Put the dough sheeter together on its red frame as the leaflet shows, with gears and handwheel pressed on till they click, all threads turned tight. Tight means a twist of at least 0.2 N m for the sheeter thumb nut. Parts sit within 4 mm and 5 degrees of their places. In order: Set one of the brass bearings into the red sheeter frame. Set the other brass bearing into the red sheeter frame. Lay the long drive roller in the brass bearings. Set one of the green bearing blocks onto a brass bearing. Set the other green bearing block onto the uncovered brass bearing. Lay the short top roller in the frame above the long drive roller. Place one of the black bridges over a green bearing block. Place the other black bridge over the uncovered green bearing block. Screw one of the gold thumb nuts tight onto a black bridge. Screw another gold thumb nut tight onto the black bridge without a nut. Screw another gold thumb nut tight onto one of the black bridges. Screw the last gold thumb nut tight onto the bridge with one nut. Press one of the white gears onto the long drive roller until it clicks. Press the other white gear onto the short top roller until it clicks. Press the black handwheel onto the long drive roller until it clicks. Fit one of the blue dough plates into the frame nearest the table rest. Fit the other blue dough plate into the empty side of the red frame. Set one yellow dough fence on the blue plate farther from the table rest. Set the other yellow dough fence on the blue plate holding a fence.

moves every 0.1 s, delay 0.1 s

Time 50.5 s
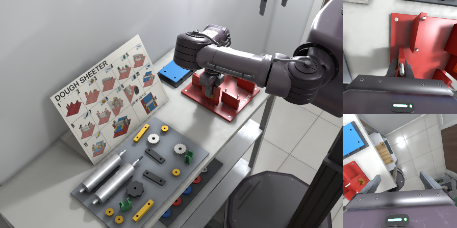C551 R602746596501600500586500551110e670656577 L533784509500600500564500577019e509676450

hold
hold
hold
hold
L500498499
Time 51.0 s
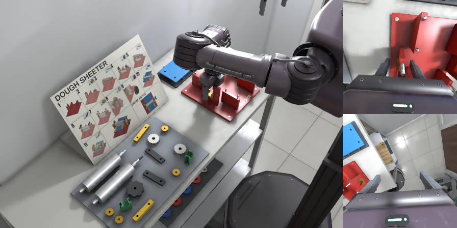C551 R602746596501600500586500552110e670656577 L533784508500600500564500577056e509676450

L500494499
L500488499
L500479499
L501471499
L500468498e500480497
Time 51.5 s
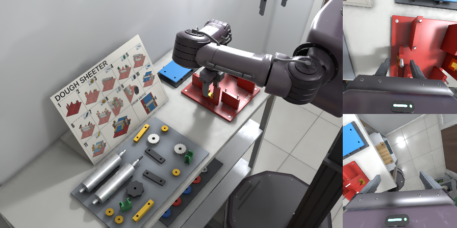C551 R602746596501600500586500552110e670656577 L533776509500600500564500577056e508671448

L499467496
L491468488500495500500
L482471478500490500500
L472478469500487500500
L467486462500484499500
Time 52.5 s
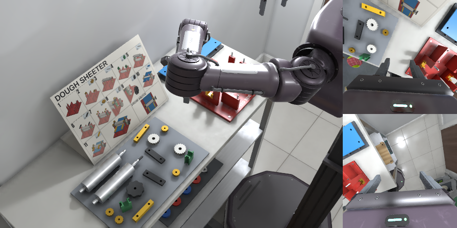C551 R602746596501600500586500552110e670656577 L506758478501600500524499597056e504663409

L464503459499483501500
L464504459500483500500
L465504460500483500500e508505473
L465505460500483500500e508504478
L465506460500483500500e508505480
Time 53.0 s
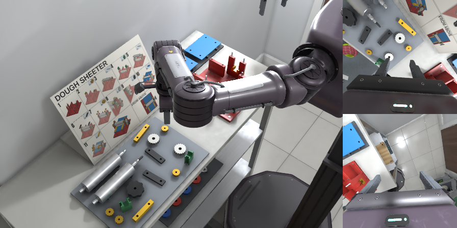C551 R602746596501600500586500552110e670656577 L486760457500600500491500600056e509666391

L466507460500483501500
L466507461500483501500
L465509460499483500500
L465509461499483500500
L466510461500483501500
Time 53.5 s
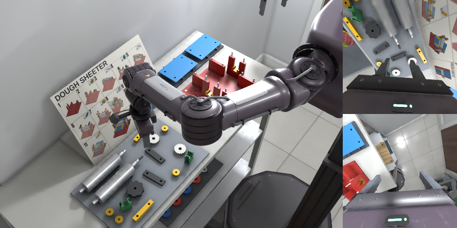C551 R602746595501600500586499552110e670656577 L467765435501600500460501591056e513670383

L467511462500483501500
L467512461500483500500e495501510
L467513462500484500500e492502515
L467514465500484501500e491510517
L472517468499485501500
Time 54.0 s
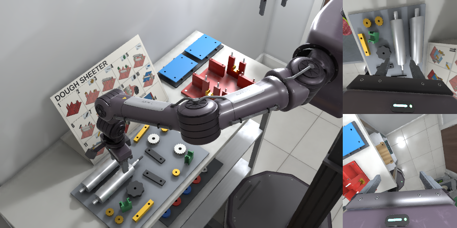C551 R602746595501600500586499552110e670656577 L448772414501600500433500574056e510673387

L479518475499488501500
L486516484500492501500
L494512492500496501500
L500507497
hold
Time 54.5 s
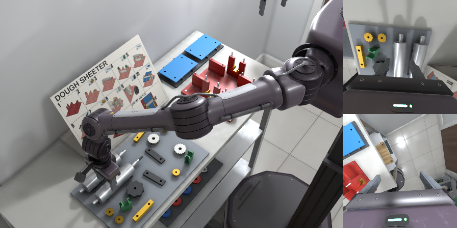C551 R602746595501600500586499552110e670656577 L441781406500600500424500565056e508678393

L502499500500500500500
L501499500
hold
hold
hold
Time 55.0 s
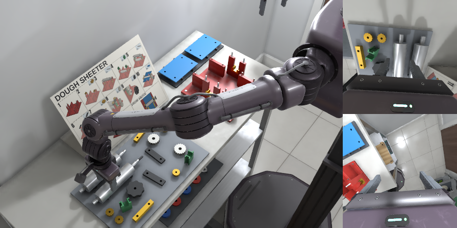C551 R602746595501600500586499552110e670656577 L441781406500600500424500565056e507679394

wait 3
L503498501
hold
L503498501
hold
hold
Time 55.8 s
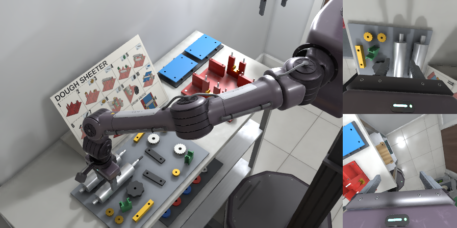C551 R602746595501600500586499552110e670656577 L441781406500600500424500565056e508678393

L502502499
L502507499500499500500
L502514499
L502519499
L502518499
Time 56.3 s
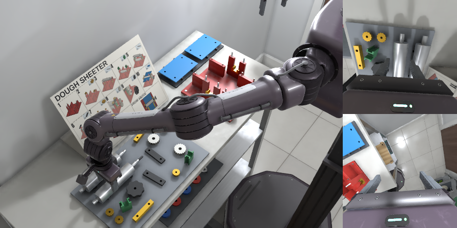C551 R602746595501600500586499552110e670656577 L441785406501600500423500564056e507681395

L501515500
L501509500
L502504500
L502501500
hold
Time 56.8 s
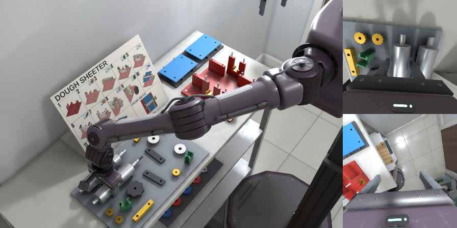C551 R602746595501600500586499552110e670656577 L441792406501600500423500564056e507684398

hold
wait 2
L501499500500500501460
L501498500500500501460
L501498499500500500460
hold
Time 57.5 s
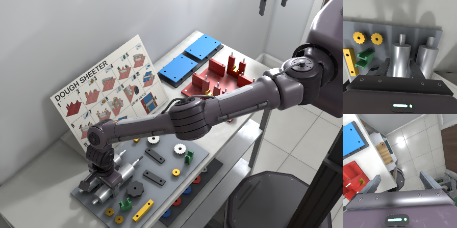C551 R602746595501600500586499552110e670656577 L441792406500600500423500564056e507684397

hold
L502499500500500500460
L502499500500500500490
L502499500500500500490
L502499500500500500490
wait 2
L502494500
L503488501
L505477504
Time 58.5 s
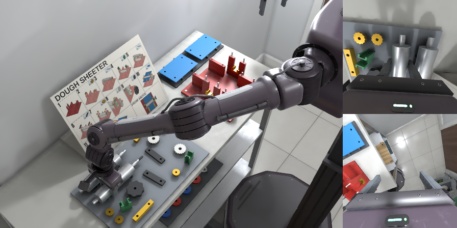C551 R601746595501600500586499552110e670656577 L441791406500600499423500564043e507683396

L510468510
L520463520
L529466529
L533471535
L534476537
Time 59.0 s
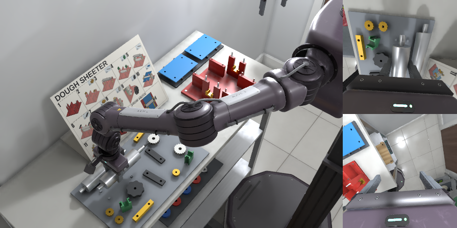C551 R602746595501600500586499552110e670656577 L450776416499600499423500564043e512675384

L535479537
L535481538e501493499
L536482538e498494503
L537483539e496496508
L537485538e494497512
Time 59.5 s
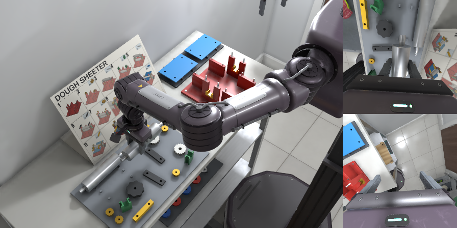C551 R601746595501600500586499552110e670656577 L468766436499600499423500564043e513672383

L536486539e493496514
L536487539e491494519
L536487538e490494523
L537488539e489489527
L537490539e490488529
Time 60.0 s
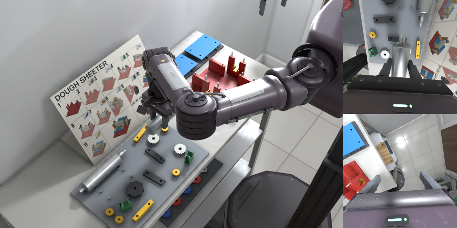C551 R602746596501600500586499552110e670655577 L487760458499600499423500564043e508669392

L536490539501500500500e491486534
L536491538e492486538
L536491539e493489541
L537493538e495490542
L537493538e498489544
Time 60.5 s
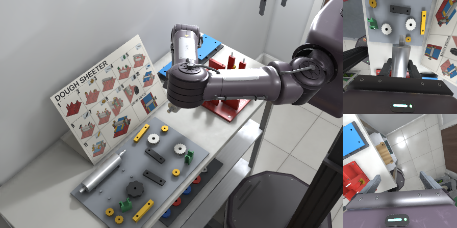C551 R602746596501600500586499552110e670656577 L507757480499600499423500564043e504662413

L536494538e501491546
L536495538e504495547
L536497538e506499546
L536499539e509502547
L536502538e515496549
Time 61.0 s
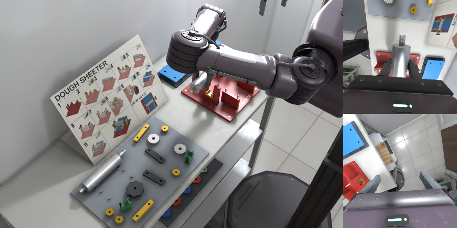C551 R602746596501600500586499552110e670656577 L526755501499600499423500564043e507660439

L536506537e519497549
L533511534e518506543
L524523525e514516533
L514533514e509522522
L505532504
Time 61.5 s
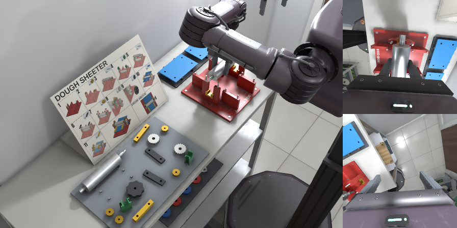C551 R602746596500600500586500551110e670656577 L543765520499600499423500564043e515665460

L501525499
L499515497e499515501
L500507498
hold
L501499499
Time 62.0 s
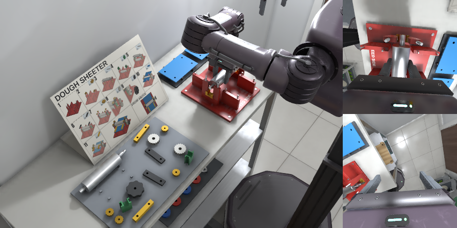C551 R602746596501600500586499552110e670656577 L543776520499600500423500564043e515671462

hold
L500497498501500499500
L500497498
hold
hold
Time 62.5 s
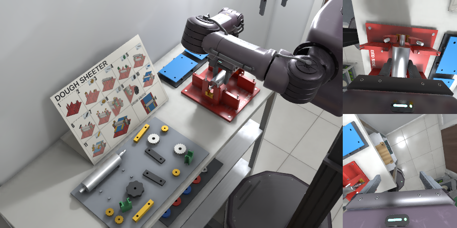C551 R602746596501600500586500551110e670656577 L543776520500600500423500564043e515671462

hold
hold
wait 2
L499498497
hold
hold
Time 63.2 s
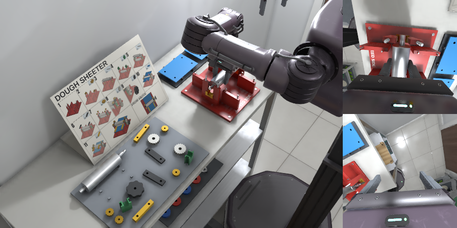C551 R602746596501600500586500551110e670656577 L543776520500600500423500564043e515671461

hold
L499498498499500501500
L497498497497500503500
L498500497
L500502498
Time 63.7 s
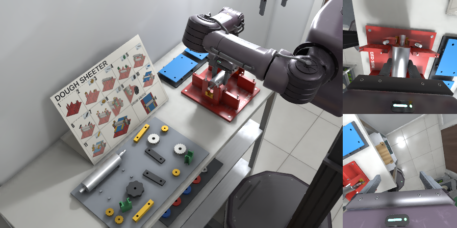C551 R602746596501600500586500552110e670656577 L542776520497600496423500564043e516671463

L501501499500500500500
L502499500
L502499500501500499500
L501499499
L500501499502500499500
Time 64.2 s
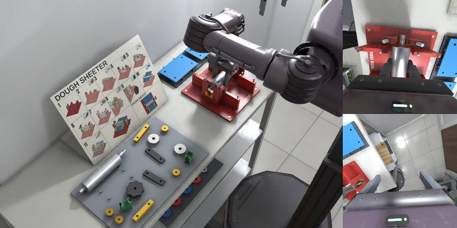C551 R602746596501600500586500552110e670656577 L543778520497600496423500564043e517672464

L500503498502500499500
L500505498502500498500
L501506498
L500507498
L500507499
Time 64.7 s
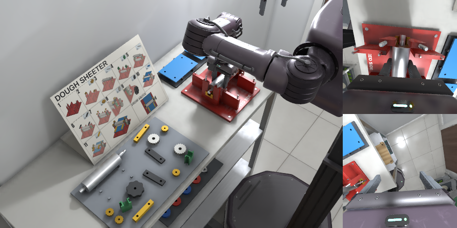C551 R602746596501600500586500552110e670656577 L543782520499600498423500564043e516675463

L500505499501500499500
L501503499
L500500498501500500500
L500499498
hold
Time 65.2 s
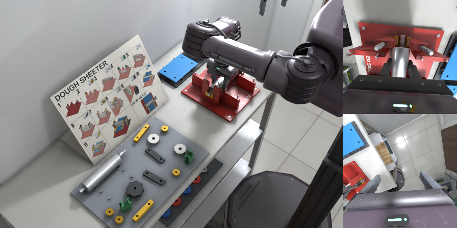C551 R602746596501600500586500552110e670656577 L542784520500600500423500564043e516676462

hold
L500501498499500501510
L500501498499500501508
hold
hold
hold
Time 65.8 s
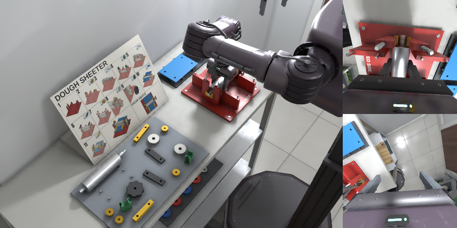C551 R602746596501600500586500552110e670656577 L542784520499600500423500564050e516677463

hold
L501497498
L501492498
L500483499
L498475499
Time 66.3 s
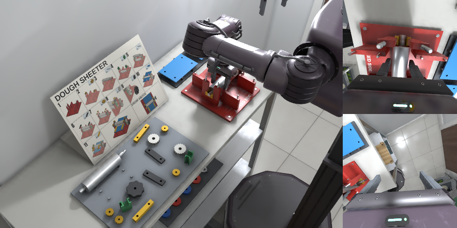C551 R602746596501600500586500552110e670656577 L543781520499600499423500564051e516675462

L492469497e495480492
L482465494500501500500e492476485
L472467484500503500500e489477477
L466474474500504499500e486480468
L464481466500503499500
